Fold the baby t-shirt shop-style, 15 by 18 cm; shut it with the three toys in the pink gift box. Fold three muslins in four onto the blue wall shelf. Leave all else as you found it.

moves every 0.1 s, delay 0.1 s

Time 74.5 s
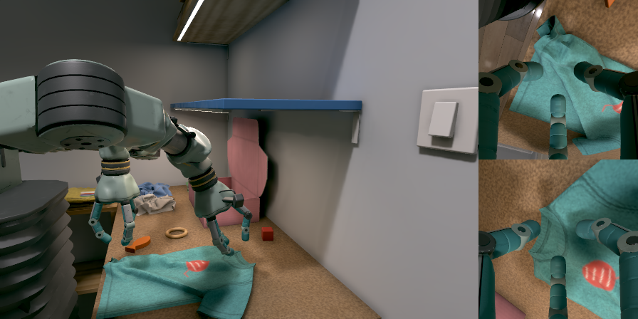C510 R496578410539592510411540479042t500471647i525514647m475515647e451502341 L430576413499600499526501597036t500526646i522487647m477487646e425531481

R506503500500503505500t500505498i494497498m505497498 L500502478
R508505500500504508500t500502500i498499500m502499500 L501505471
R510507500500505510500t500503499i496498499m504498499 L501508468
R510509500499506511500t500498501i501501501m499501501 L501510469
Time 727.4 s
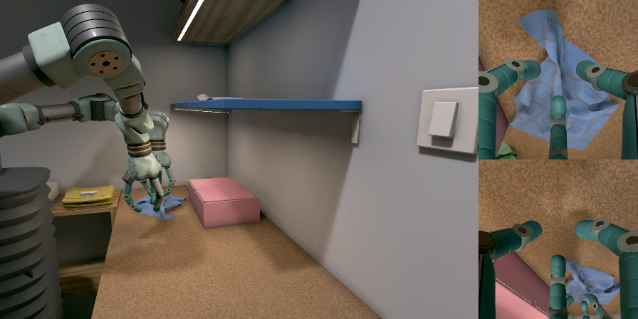C510 R437570450507599515418497557039t500472647i524514646m476514646e438475380 L426576510502600495428498431041t500529646i525486646m475486646e362502541

L460492520500484501500
L467495515500487501500
L478497509500491501500
L489498504
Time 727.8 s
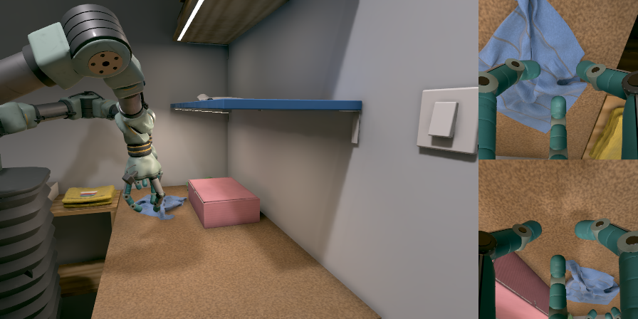C510 R437570450507599515418497557039t500472647i524514646m476514646e438475380 L412573518502600495443497418042t500529646i525486646m475486646e347501548

hold
hold
hold
L500502498500503500500
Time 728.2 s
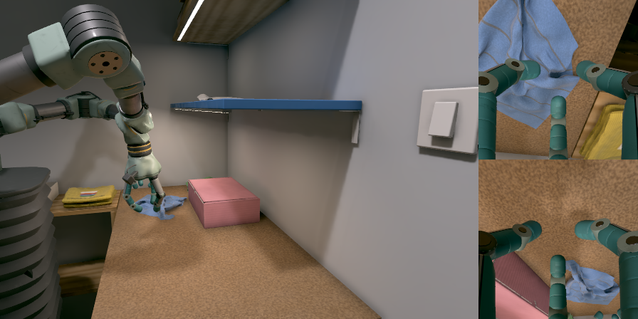C510 R437570450507599515418497557039t500472647i524514646m476514646e438476380 L409573520501600495447497415042t500529646i525486646m475486646e344501550

L500507497501507500500
L500513496502512499500
L500517496502516499500
L499520496502518499500
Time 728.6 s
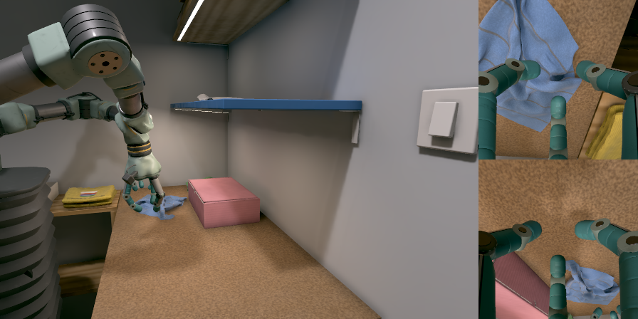C510 R437570450507599515418497557039t500472647i524514646m476514646e438475380 L410576519501600496440498420042t500529646i525486646m475486646e346502549

L499520495503519500500m499499500
L500519495503519499500
L500519495503518499500
L499516496502514500500
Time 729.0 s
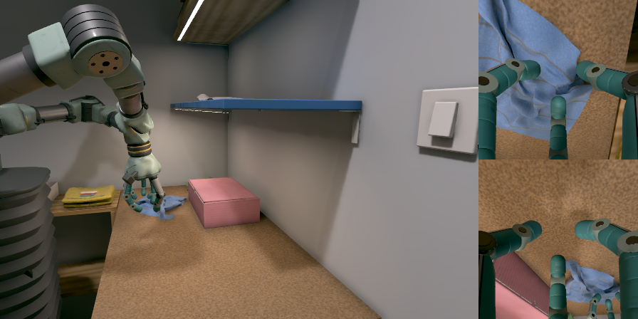C510 R437570450507599515418497557039t500472647i524514646m476514646e438475380 L410584518501600499422500437042t500529646i525486646m475485646e348505549

L500511497502511500500
L499506498501506500500
hold
hold
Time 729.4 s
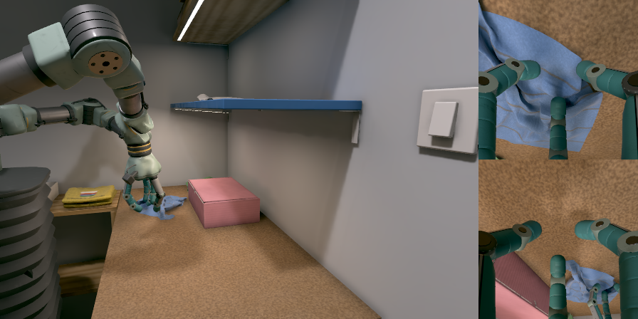C510 R437570450507599515418497557039t500472647i524514646m476514646e438475380 L410589517502600501413502450042t500529646i525486646m474485646e350507548

hold
L500500498500505500500
L500502497500510500500t500497499i495503498m505503498
L500504496500513500500t500498500i499501500m502501500
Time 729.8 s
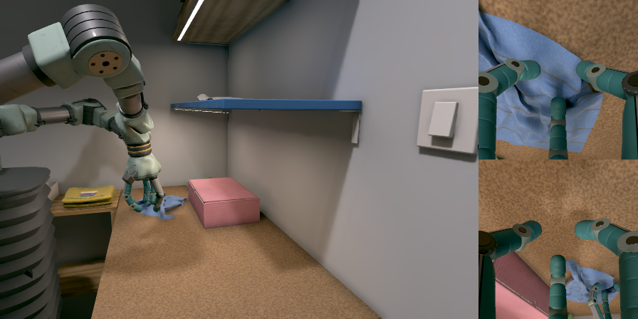C510 R437570450507599515418497557039t500472647i524514646m476514646e438475380 L410589517502600501412502452042t500529646i525486646m474485646e350507548

L499505496500513500500t500497499i496502499m504502499
L499505496500513500500t500499501i500500501m500500501
L499504496500512500500t500496499i495503499m505503499
L499502497500508500500t500500501i501499501m500500501
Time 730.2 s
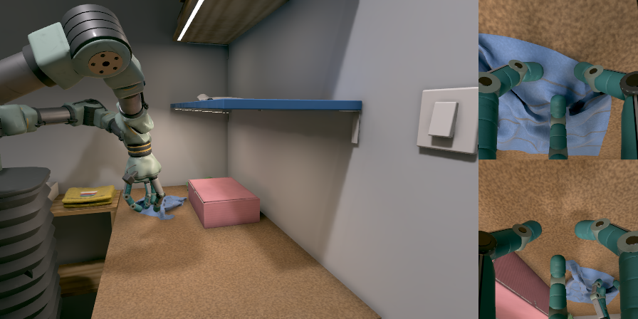C510 R437570450507599515418497557039t500472647i524514646m476514646e438475380 L410592516502600500405502468036t500526646i522487646m477487646e351508548

hold
hold
hold
L500499499
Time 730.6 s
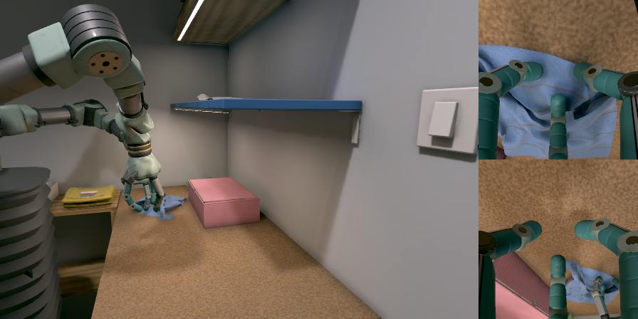C510 R437570450507599515418497557039t500472647i524514646m476514646e438475380 L410593515502600500403502474036t500526647i522487647m478487647e351508547

L500501499
L500502499
L499503499
L499503499
L499503499
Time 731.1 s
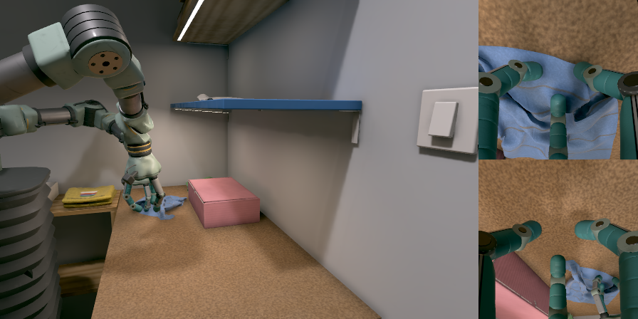C510 R437570450507599515418497557039t500472647i524514646m476514646e438475380 L410594515502600500403502474036t500526647i523487647m478487647e351509547

L499503499
L499503499
L500503499
L500498499t500501500
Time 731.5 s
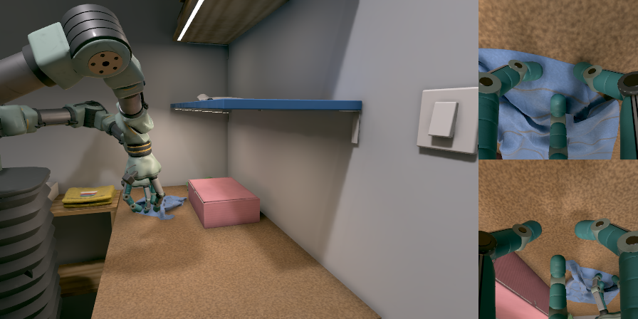C510 R437570450507599515418497557039t500472647i524514646m476514646e438475380 L410595515502600500403502474036t500526646i523486647m478487647e352510547

Lm499500500
hold
L499499499
hold
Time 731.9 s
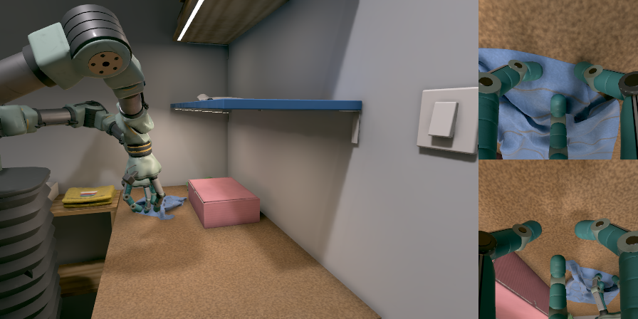C510 R437570450507599515418497557039t500472647i524514646m476514646e438476380 L410595515501600500403501474037t500527646i523487647m477487647e352510547

hold
hold
L500501499
L500502499
L499504499
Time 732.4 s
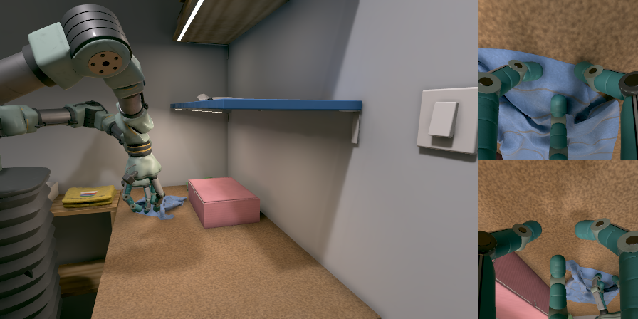C510 R437570450507599515418497557039t500472647i524514646m476514646e438475380 L410595515502600500403502474037t500527646i522487646m477487646e352510547

Li501500500m500499500
L499503499
hold
Lt500500501
Lt500498500i498502500m503501500
L499502499t500492497i490506496m510506496
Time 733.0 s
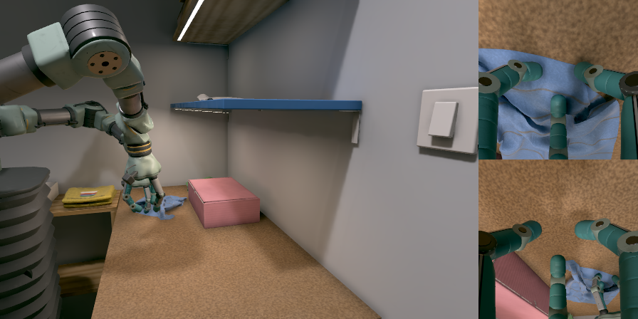C510 R437570450507599515418497557039t500472647i524514646m476514646e438476380 L410595515501600500403501474037t500526646i523487646m477487646e352510547

Lt500487495i483510492m517510492
Lt500487495i484509492m516509492
L500500499t500490497i489507495m511506495
L499500499t500496500i497502500m504502500
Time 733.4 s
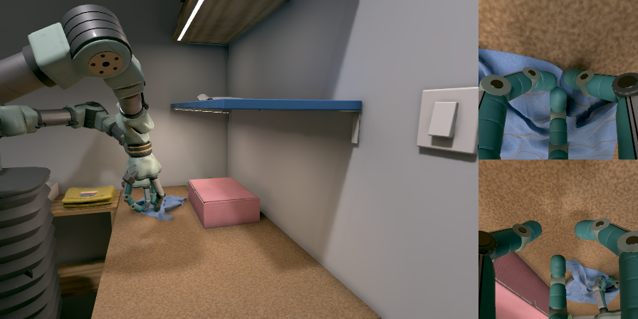C510 R437570450507599515418497557039t500472647i524514646m476514646e438476380 L410596515501600500403501474005t500514642i507496639m493496639e352510547

L499501499t500501502i502499503m498499503
L499502499t500503503i503498504m497498504
L500503499t500504503i504498503m496497503
Li504498503m496498503
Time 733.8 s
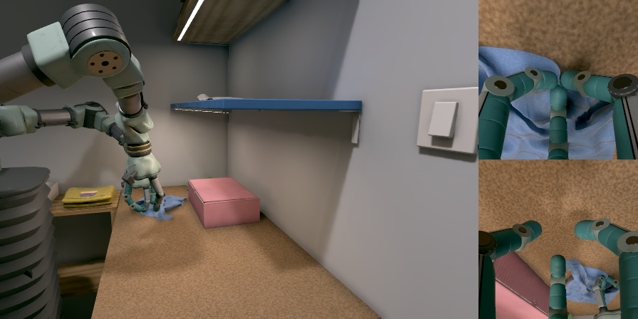C510 R437570450507599516418497557039t500472647i524514646m476514646e438475380 L410596515502600500403502474005t500512642i508495642m492495642e352510547

Li504497503m496497503
Lt500505503i504497503m496497503
L499503499i505497503m495497503
Lt500507503i507496503m493496503
Lt500509504i509494504m491494504
L499502499t500509504
Lt500510504i510494504m490494504
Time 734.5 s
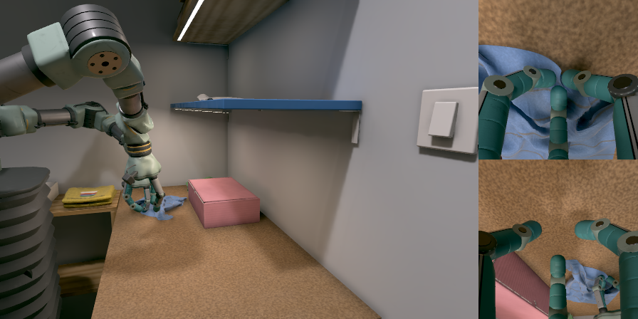C510 R437570450507599515418497557039t500472647i524514646m476514646e438476380 L410596515502600500403502474009t500513643i511494643m489494643e352510547

L498503499t500511504i510494504m489494504
Lt500512504i511493504m489494504
Lt500512504i511493504m489494504
Lt500509504i509495504
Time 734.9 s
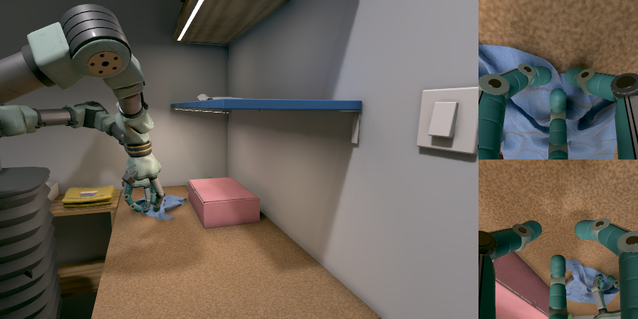C510 R437570450507599515418497557039t500472647i524514646m476514646e438476380 L410595515502600500403502474019t500518645i515491645m485491645e352510547

L497504499t500502502i501500501m499499501
L497503500t500497499i494504498m506503498
Lt500493497i490506495m511506495
Lt500489495i485509492m515510492
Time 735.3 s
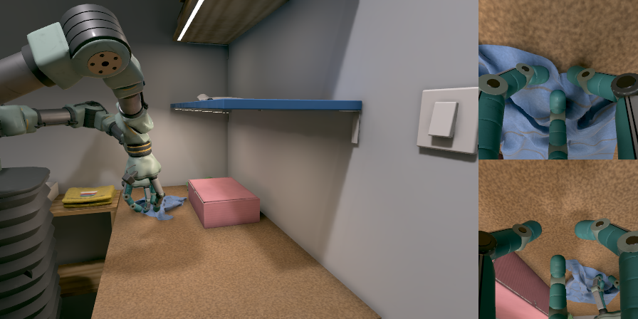C510 R437570450507599515418497557039t500472647i524514646m476514646e438476380 L410595515502600500403502474019t500518645i515491645m486491645e352510547

L499502500
Lt500489495i488507492m512507492
L500501499t500492497i491506495m509505495
L500502499t500493498i493505496m507504496
Lt500495498i494504497m506504497
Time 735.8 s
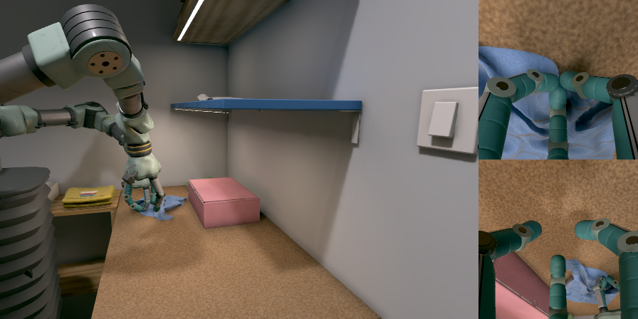C510 R437570450507599515418497557039t500472647i524514646m476514646e438476380 L410596515502600500403501474000t500511642i506496641m495497641e352510547

L500503499t500496499i495503498m505503498
Lt500497499i497502499m503502499
Lt500495498i494504497m506504497
hold
L499503499t500489495i488508492m512507492
Lt500488494i487508491m513508491
L499502499t500485492i484510488m517510488
Lt500485492i483511487m517510487
Lt500484492i482511487m518510487
L500503499t500484491m518511486
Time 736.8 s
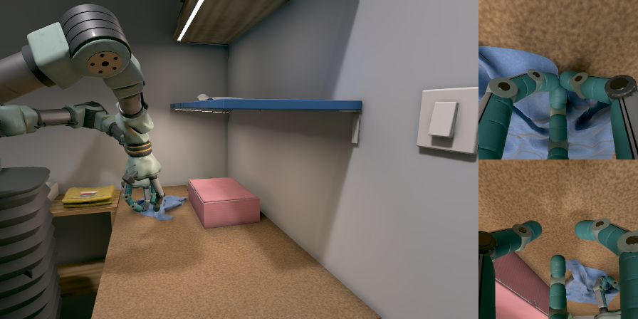C510 R437570450507599515418497557039t500472647i524514646m476514646e438476380 L410596515501600500403501474000t500510643i505496642m495497642e352510547

Li482511486
L500503499
L500502499
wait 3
L500503499
hold
L500502499
hold
hold
L498499499500498499500
L497497500500497499500
L496494500500495500500
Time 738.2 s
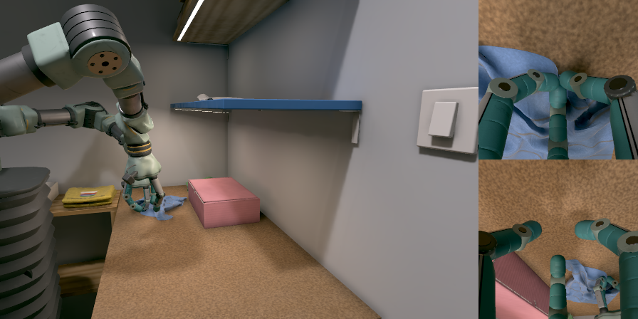C510 R437570450507599515418497557039t500472647i524514646m476514646e438476380 L410596515502600500404502473000t500510643i505496642m495497642e352510547

L495491500500495500500
L495490499500494500500
L495490500500495500500
hold
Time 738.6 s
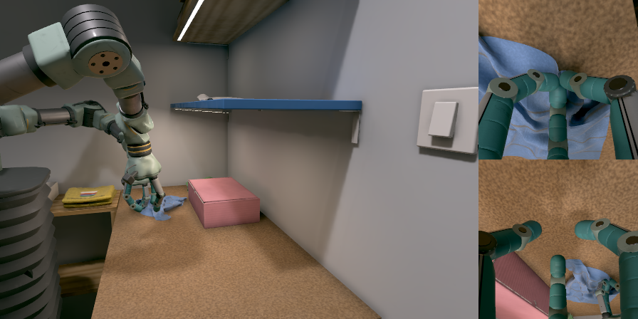C510 R437570450507599515418497557039t500472647i524514646m476514646e438475380 L408593516502600500406502466000t500510643i505496642m495497642e349509548

hold
hold
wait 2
R499499504 L498498499500499500500
R499500510t500499500m500501500 L497498499499498499500
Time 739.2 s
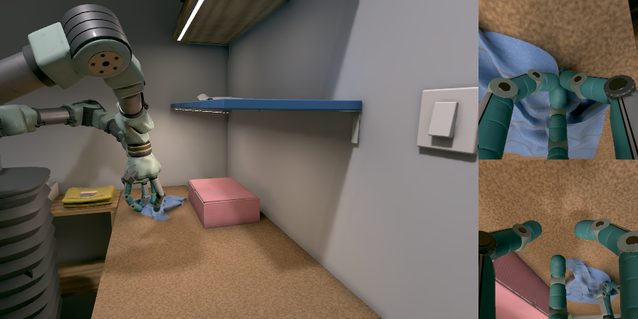C510 R437570450507599515418497557039t500472647i524514646m476514646e438475380 L408592516502600500406502465000t500510643i505496642m495497642e349508548

R499501520499500501500 L496497499498497499500
R499503529498500501500 L494497499497497499500
R498505536497500502500 L493497499496496498500
R498506538497500502500i501501500m499500500 L493497499496496498500
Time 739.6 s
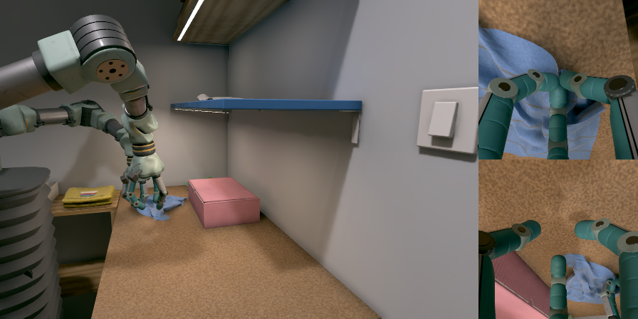C510 R437571459506599514418497557040t500471647i524514646m476514646e438477387 L406592516503600497408502461000t500510643i505496642m495497642e347509550

R498507538497500502500 L493497499496495498500
R498508537498500501500 L493497498496495498500
R497510536498500501500 L493497498495495498500
R497512535498500501500t500499500 L494496498495495498500
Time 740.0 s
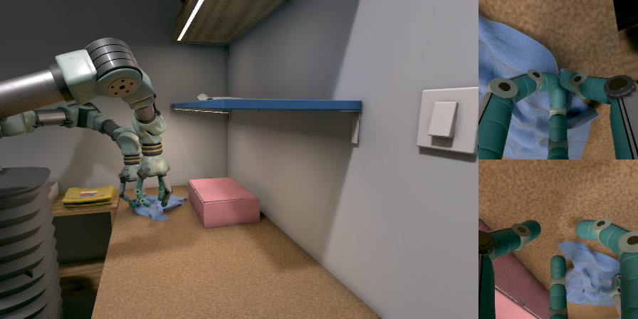C510 R436574474503600509418497557041t500471647i525514646m475514646e435483402 L404591516506599492411502455000t500510643i505496642m495497642e342510552

R496514535497500502500 L494496498495495498500
R497516534 L494496498495495498500
R496518532498500501500 L494497498495495498500
R497518528498500501500 L495497498495496498500
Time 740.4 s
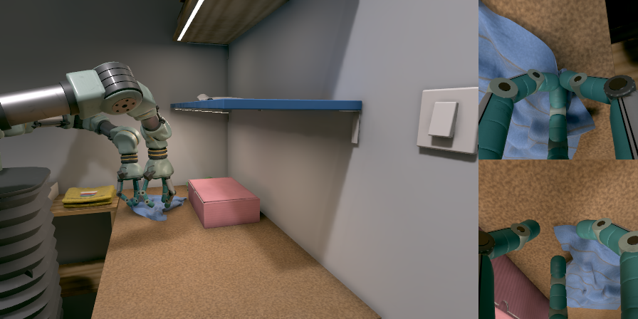C510 R435580487501600506418497557042t500471647i525515646m475514646e430492417 L402590515509599486414501449000t500510643i505496642m495497642e336512553

R497515521498500501500 L496497498497497499500
R498510513499500501500 L497497498498498499500
R498504506
hold
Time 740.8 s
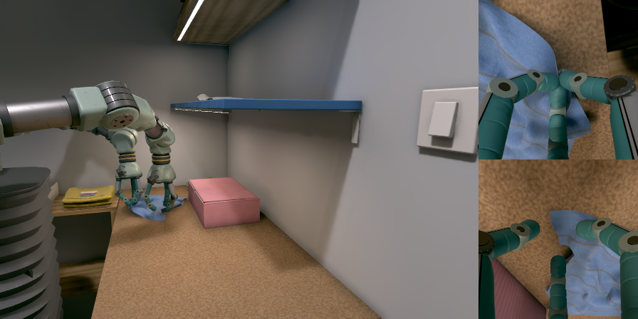C510 R434586495499600503418497557042t500471647i525515646m475514646e425501427 L401590515512598482416500446000t500510643i505496642m495497642e333513555

hold
hold
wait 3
R498501498500502500500t500501500
R496504498499505500500m501500500
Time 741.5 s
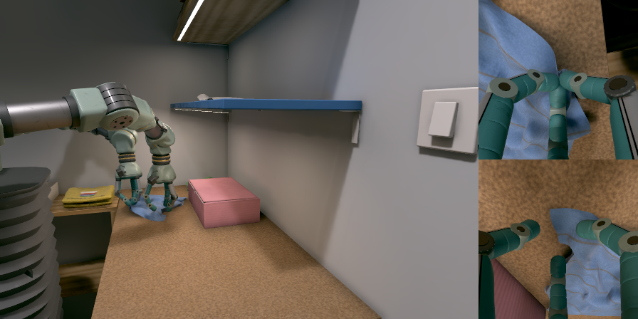C510 R434586496499600503418497557042t500471647i525515646m475514646e424502428 L401590515512598482416500446000t500510643i505496642m495497642e332513555

R495507498499507500500t500504499i495497499m505497499e499512504
R494507499499507500500t500502500i499499500m501499500e499513503
R494506499499507501500t500503499i496498499m504498499
R494506498499507500500t500499500i501500500m499500500
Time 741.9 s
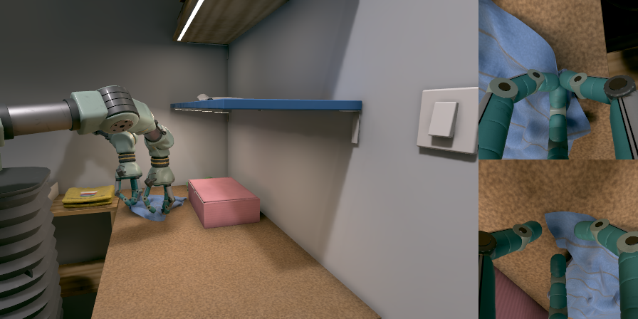C510 R433589496499600502423498563036t500473646i523513646m478513646e424504428 L400590515512598482416500446000t500510643i505496642m495497642e332513555

R494506498499508500500t500500501i500500501
R495506498500507500500m499501501
R497503499500505500500
R499500498500502500500
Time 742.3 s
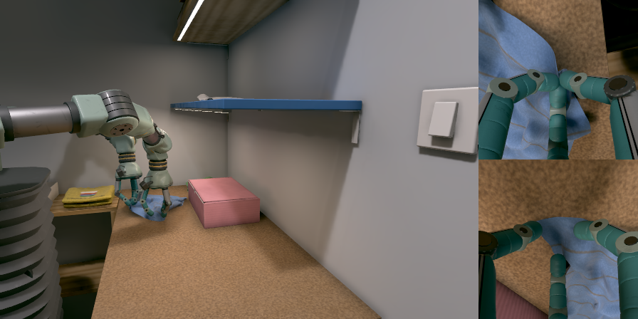C510 R431591496499600501429498571037t500473647i523513647m477513646e424506429 L401590515512598482416500446000t500510643i505496642m495497642e332513555

hold
hold
R499499499
R499501499
R499503499
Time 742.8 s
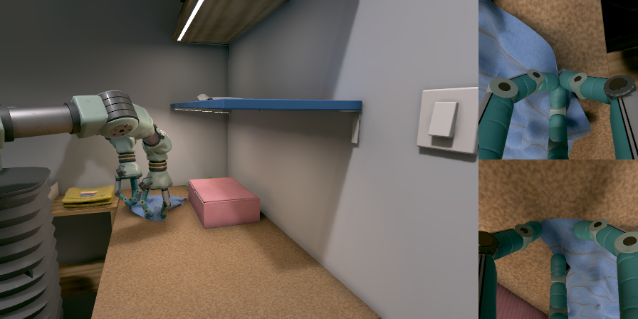C510 R430592496499600501430498572037t500474647i523513647m477513647e424506430 L401590515512598482416500446000t500510643i505496642m495497642e332513555

R499503498
R499503498
R499503498
R500503498
